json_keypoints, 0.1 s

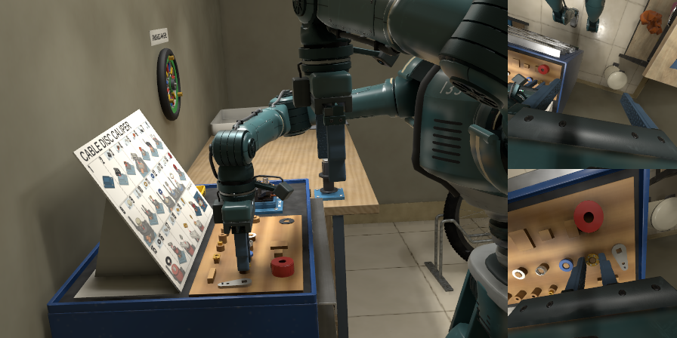R 464 -35 33, 0 0 -100, 7 100 0, 24. L 326 183 263, 0 0 -100, 0 100 0, 110. Base. Camera 419 953 466, 1 -97 -26, -100 1 -8
{"right": {"points": [464.0, -34.1, 152.6, 462.2, -56.6, 32.7, 465.5, -12.6, 32.5]}, "left": {"points": [325.6, 183.3, 383.3, 325.7, 248.4, 263.3, 325.8, 118.4, 263.3]}, "base": [0.0, 0.0, 0.000]}

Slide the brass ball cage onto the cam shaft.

{"right": {"points": [464.0, -34.2, 163.6, 463.1, -44.6, 43.6, 464.6, -24.7, 43.5]}, "left": {"points": [325.7, 183.5, 383.4, 325.9, 248.6, 263.4, 325.9, 118.6, 263.4]}}
